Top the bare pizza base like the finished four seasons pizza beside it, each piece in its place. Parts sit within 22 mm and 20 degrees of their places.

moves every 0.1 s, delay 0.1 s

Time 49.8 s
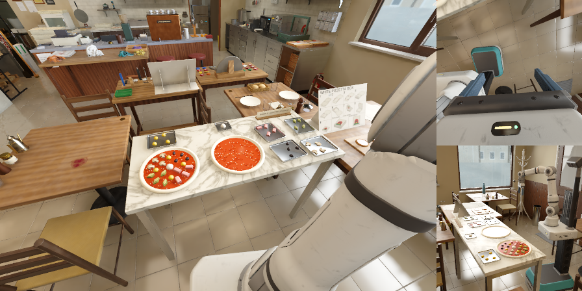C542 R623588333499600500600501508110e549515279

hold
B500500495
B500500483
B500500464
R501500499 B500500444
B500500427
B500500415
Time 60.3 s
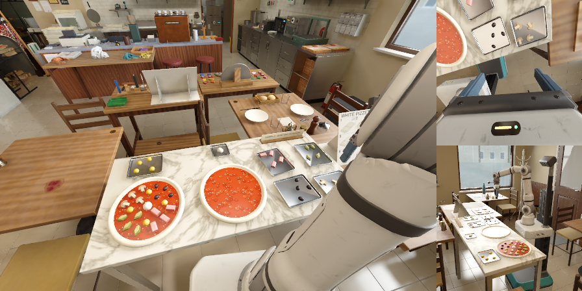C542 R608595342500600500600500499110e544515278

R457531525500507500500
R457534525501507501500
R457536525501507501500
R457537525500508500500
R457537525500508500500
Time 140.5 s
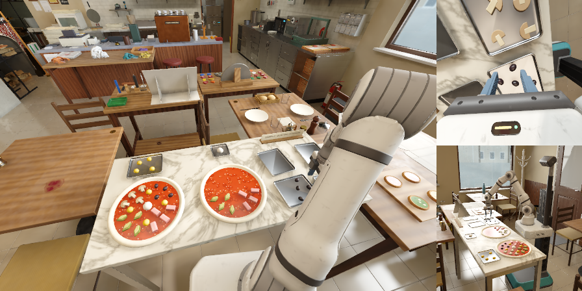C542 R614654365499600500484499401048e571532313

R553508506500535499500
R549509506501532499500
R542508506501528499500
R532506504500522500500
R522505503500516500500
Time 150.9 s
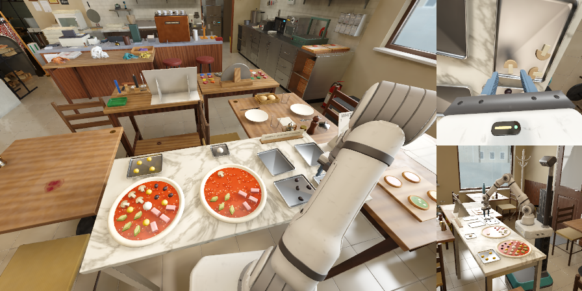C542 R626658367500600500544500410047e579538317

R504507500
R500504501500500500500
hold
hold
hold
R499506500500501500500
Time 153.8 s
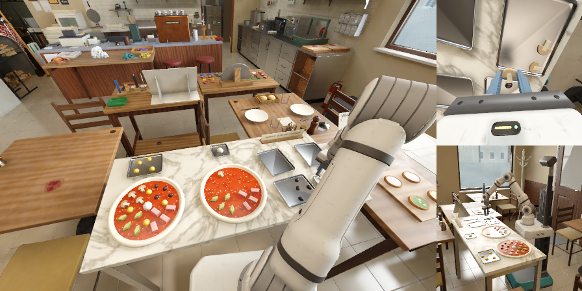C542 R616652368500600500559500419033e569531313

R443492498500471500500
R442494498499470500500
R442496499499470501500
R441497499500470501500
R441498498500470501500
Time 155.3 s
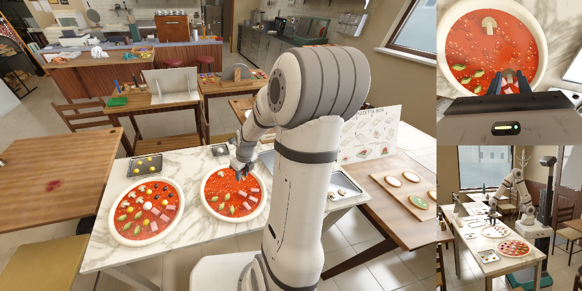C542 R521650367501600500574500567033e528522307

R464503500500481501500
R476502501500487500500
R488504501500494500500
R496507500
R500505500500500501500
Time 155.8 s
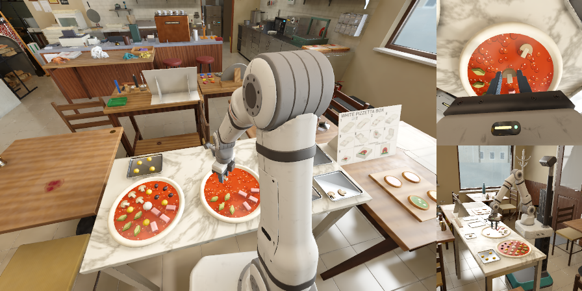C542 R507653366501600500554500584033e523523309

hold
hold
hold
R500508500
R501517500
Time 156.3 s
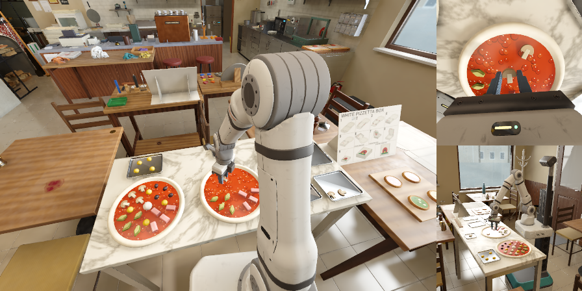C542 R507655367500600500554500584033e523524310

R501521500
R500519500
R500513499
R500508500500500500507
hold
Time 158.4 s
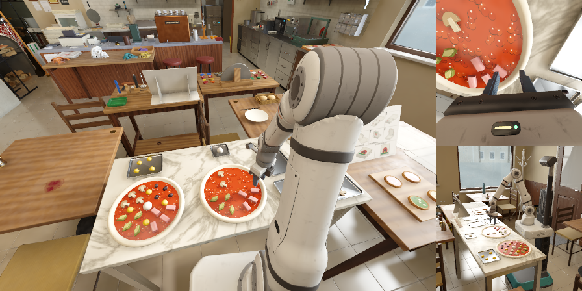C542 R553653362500600500578500562044e542521306

R560497496499512500500
R561499496499512500500
R561501495500511499500
R560501495500511499500
R560502495500512499500
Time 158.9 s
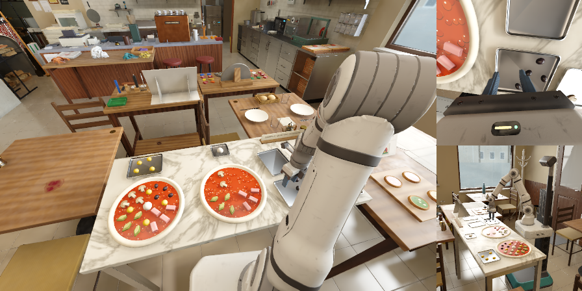C542 R586652359499600500590501544044e556524306

R561504496500512499500
R560505496500512499500
R560506496500512499500
R560507496499512499500
R560508496499512499500
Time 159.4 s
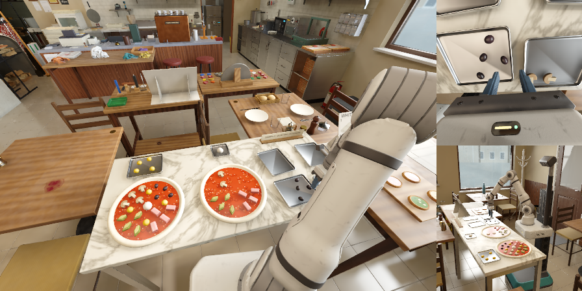C542 R618655356499600500597501523044e573531309

R555508496500511499500
R548507496500509499500
R536505497500507499500
R524504498500505500500
R512505499500503500500
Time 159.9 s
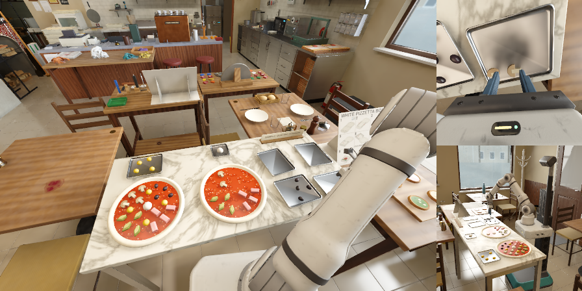C542 R641658354500600500600500507044e586539310

R504506500
R500504501
hold
hold
R500500500500500500504
hold
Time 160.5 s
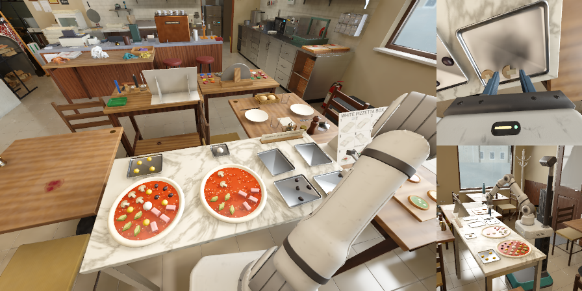C542 R642660354500600500600500506044e587540311

hold
hold
R500500500500500500494
hold
hold
hold
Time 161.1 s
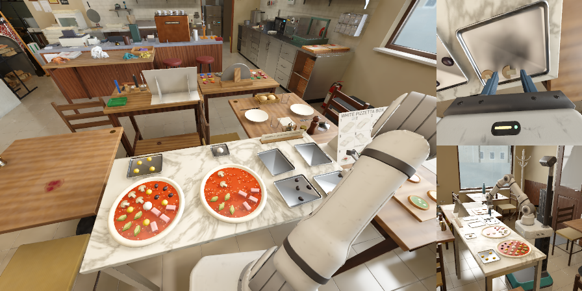C542 R642660354500600500600500506042e587540311

hold
R500501499500499500500
R499502499500498500500
R499506499500498500500
R499509500
R500509500
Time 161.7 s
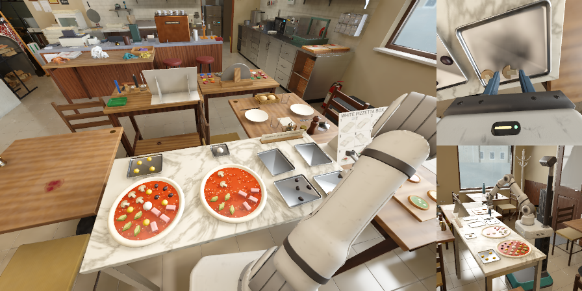C542 R642662354500600500600500509042e588541312

R500506500
hold
hold
R500500500500500500492
hold
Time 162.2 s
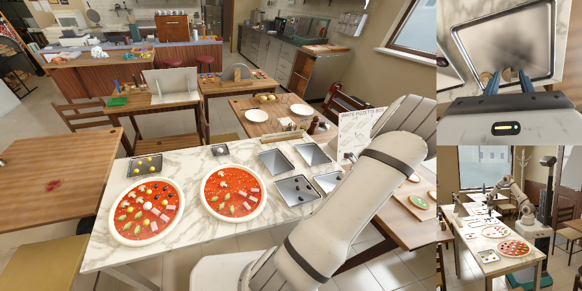C542 R641664354500600500600500509042e589542312

hold
hold
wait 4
R500497500
R500492500
R500486499
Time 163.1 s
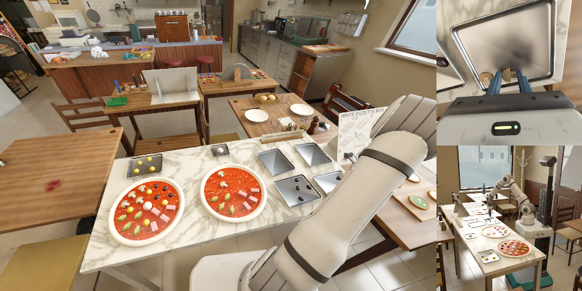C542 R641664354500600500600500509034e588541312

R498482499
R490480500
R478481501500501500500
R465483502
R454486502500502500500
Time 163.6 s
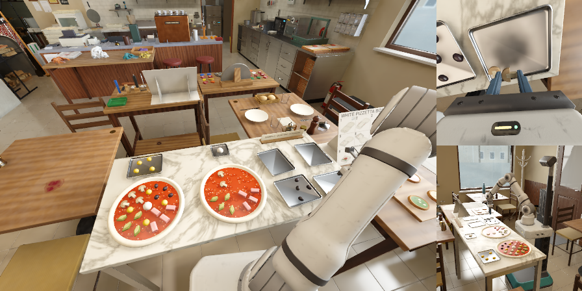C542 R635654354500600500600500508034e579534308

R446490502500502500500
R442493503500502500500
R441495503500502500500
R441496503500502500500
R440497502500502501500
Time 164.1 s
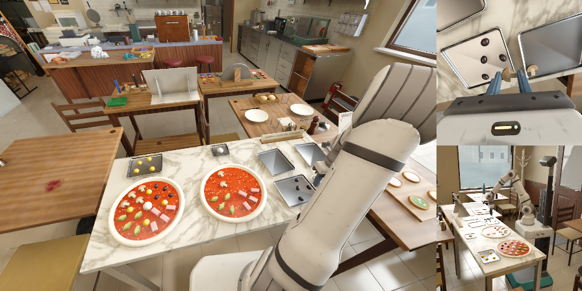C542 R605650356501600500600499504034e562524304

R440498502501502501500
R440498503501502501500
R440498503500502501500
R440499503500502501500
R440500503500502501500
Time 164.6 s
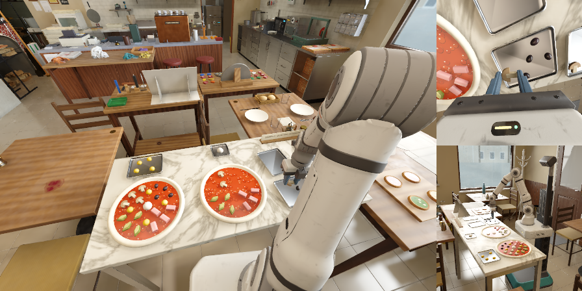C542 R572649358501600500600499500034e547520301

R440501503500503501500
R440501503
R439502503500502501500
R439502503500502501500
R440503503500502501500
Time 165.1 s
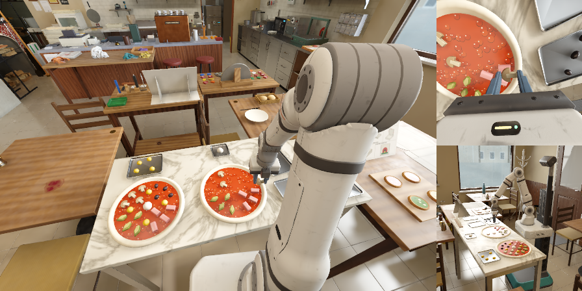C542 R540649359501600500600499496034e535519300

R440503504500502501500
R439503504500503501500
R440503504
R444504503500502501500
R451504503
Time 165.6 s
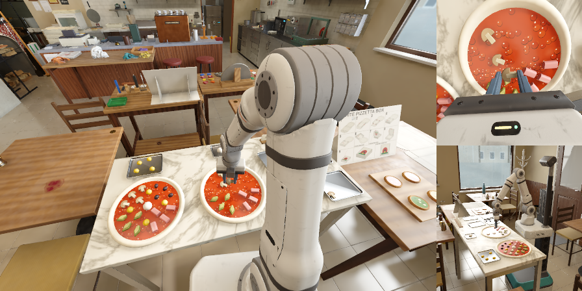C542 R508651361501600500600499492034e523521304

R463503502500501501500
R474502502500501501500
R486504502
R496506501
R500504501
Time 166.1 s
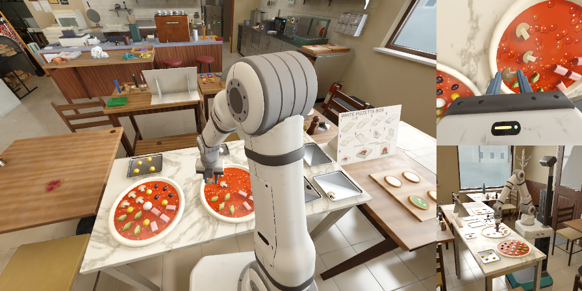C542 R493653362501600500600499490034e517523307

hold
hold
R500509500
R500517500
R499521500
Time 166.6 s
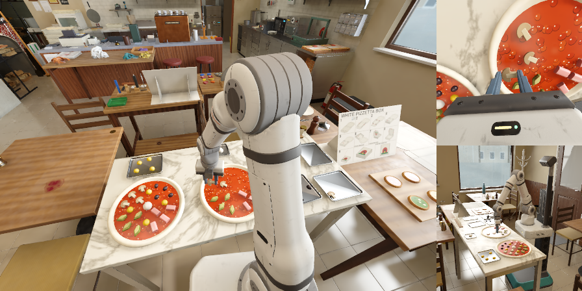C542 R493656362501600500600499491034e516525310

R499519499
R500513499
R500507500501500501507
R500503500
hold
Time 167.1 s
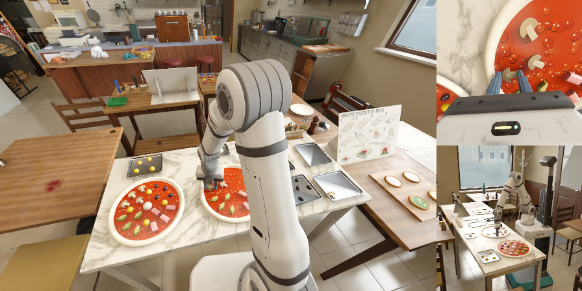C542 R493664362500600500600500490034e514528314

hold
hold
hold
R500491500
R502484500500502500500
R511486499500507500500
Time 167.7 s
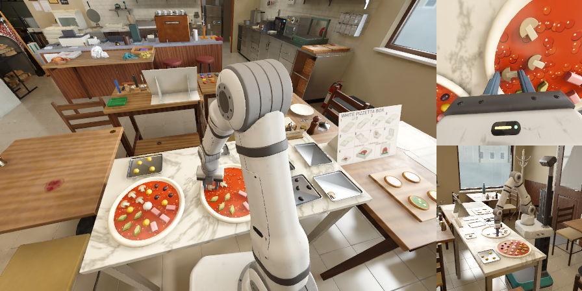C542 R493661362500600500600500490041e515526312

R523491498500513500491
R536493497499521500500
R546492495500528500500
R554492495500533500500
R559492495500535499500
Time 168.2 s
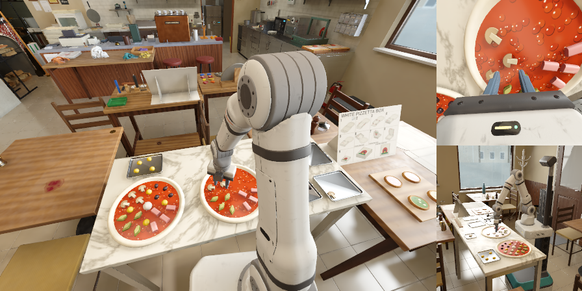C542 R511656360499600500589501455041e526522306

R561493494500535499500
R561494494500535499500
R561495494500536499500
R561496494500536499500
R561497494500536500500
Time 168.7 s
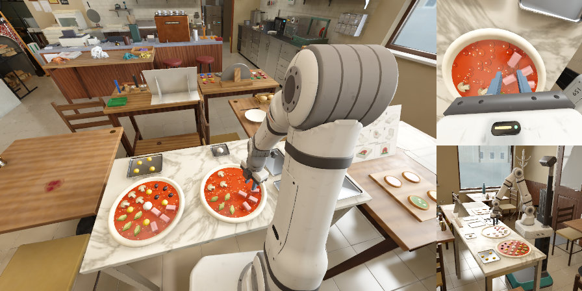C542 R543653357500600500542500409032e539519301

R561499494500536500500
R561501495499536499500
R561501495499535499500
R561502495500535499500
R562504494500536499500
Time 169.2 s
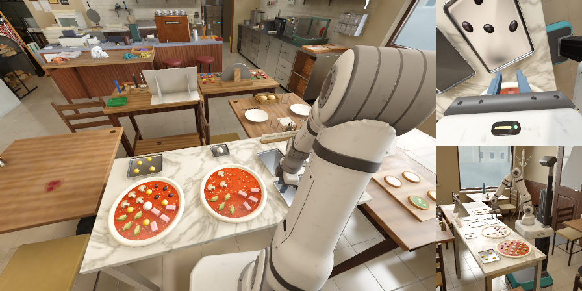C542 R576653353499600500477500403032e552521302

R562505495500536499500
R562506495500536499500
R561507495500536499500
R560508495500535499500
R556508495500532499500
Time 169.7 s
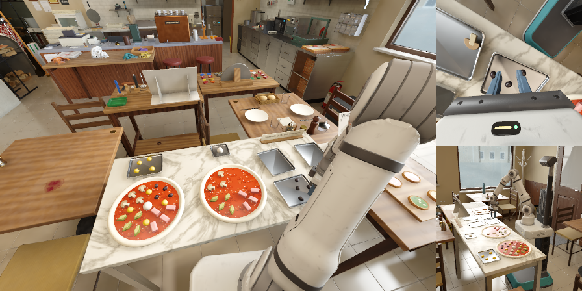C542 R609656350499600500421500439032e569528305

R550507496500529499500
R538505497499523499500
R525504498499515499500
R512505499500508500500
R504507500
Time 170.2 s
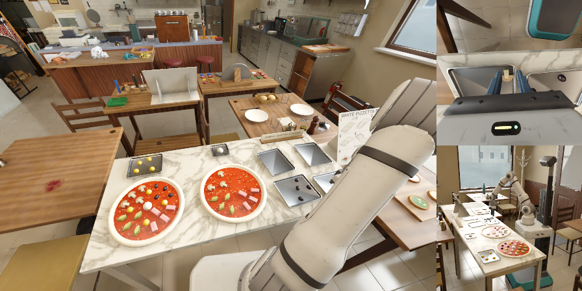C542 R629659347500600500403500477032e580533307

hold
hold
hold
hold
R500500500500500500486
hold
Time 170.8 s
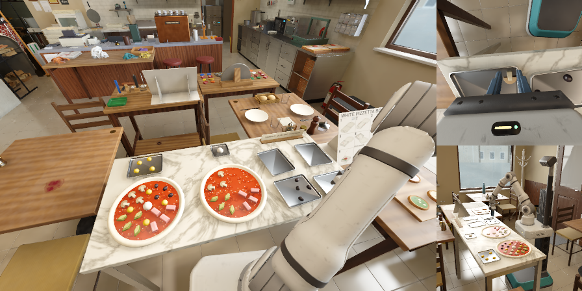C542 R630660348500600500402500478032e581534307

hold
hold
hold
R500501500500498499500
R501503500500497499500
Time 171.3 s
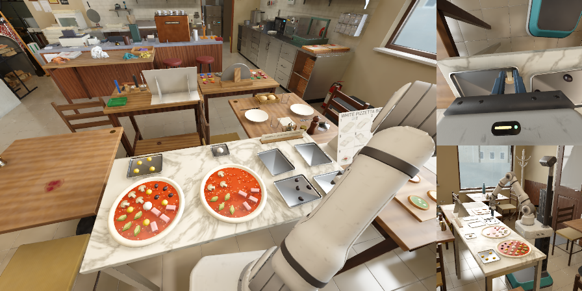C542 R630660348500600500403500477018e581534307

R500506500500498500500
R500509500
R500508500
R500506500
hold
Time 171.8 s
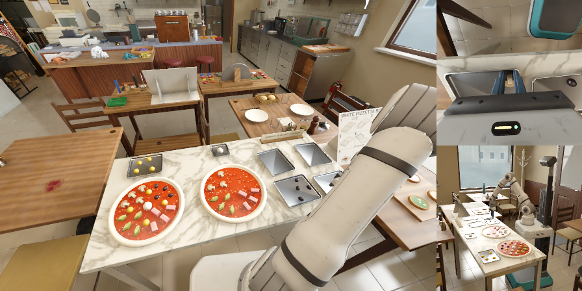C542 R630664348500600500403500475018e582536309

hold
R500500500500500500493
hold
hold
hold
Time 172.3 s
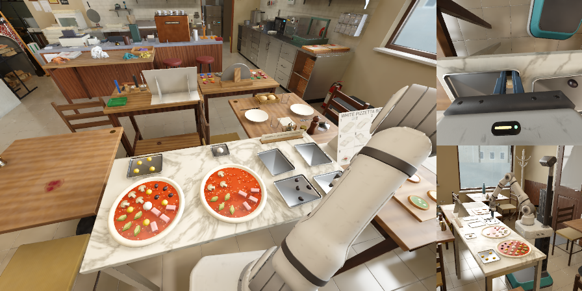C542 R630664348500600500403500475012e583536309

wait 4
R500496500
R500492500
R500486500
R498482500500499500500
R489480502500498500500
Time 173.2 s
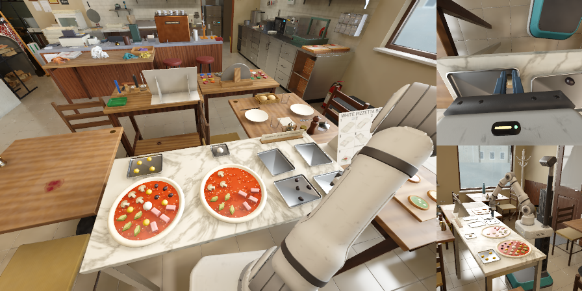C542 R630660348500600500403500475012e580533307

R477481504500496500500
R463483506500494500500
R452486508500492500500
R443490509500490500500
R438492510500490500500
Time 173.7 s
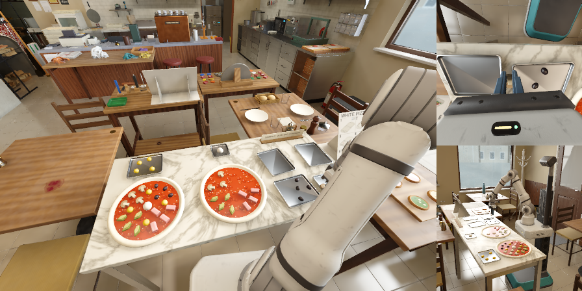C542 R612651351501600500406501465012e565525304

R436494510500490501500
R436496511500489501500
R436498511500489501500
R436498511500490501500
R436499511500490501500
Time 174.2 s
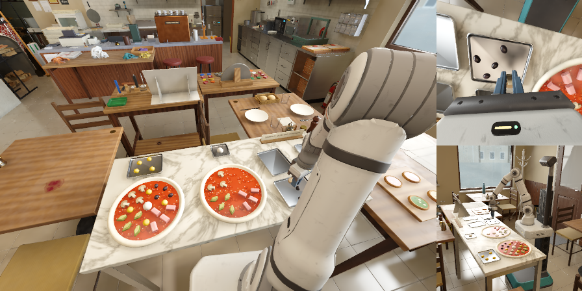C542 R577649357501600500415500447012e549520301

R436500511500489501500
R436501511500489501500
R436502511501490501500
R435502511501490501500
R435503511500490501500
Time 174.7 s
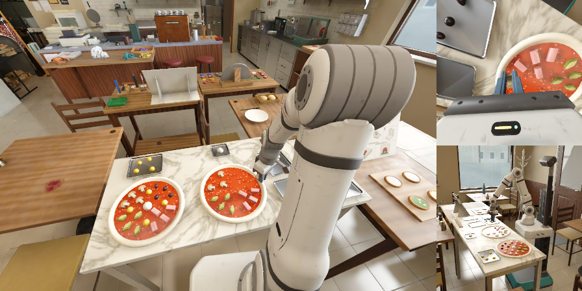C542 R543649363501600500427501432012e536520303

R435504512500489501500
R437505512500489501500
R441504511500491501500
R448504509500492501500
R460503507500493501500
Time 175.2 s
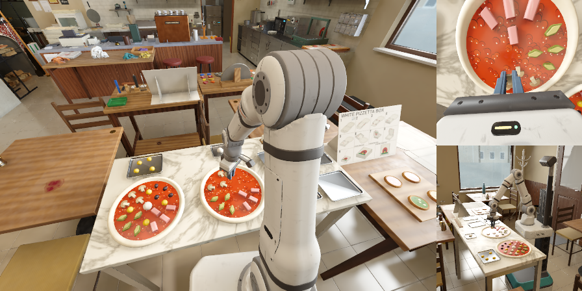C542 R510651369501600500441500419012e523523310

R473503505500495501500
R486505503
R496506501
R500504501
hold
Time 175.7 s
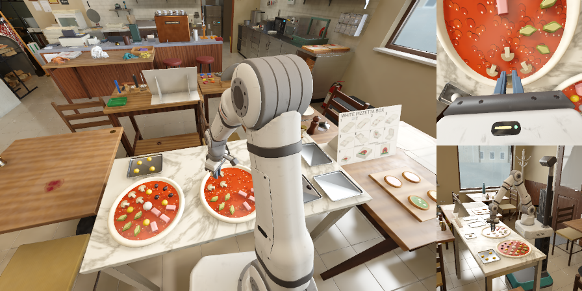C542 R500654371500600500446500416012e519525312

R500500500
hold
hold
R500504500500504500500
R500508500500509500500
R499511499500510500500
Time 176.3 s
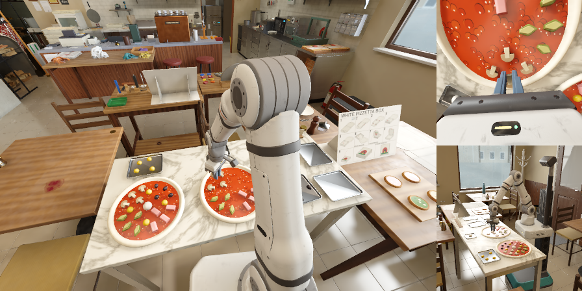C542 R500656371500600500441500419012e519526314

R499511499500509500500
R500514499500506500500
R500516500
R500513500
R500508500500500500505
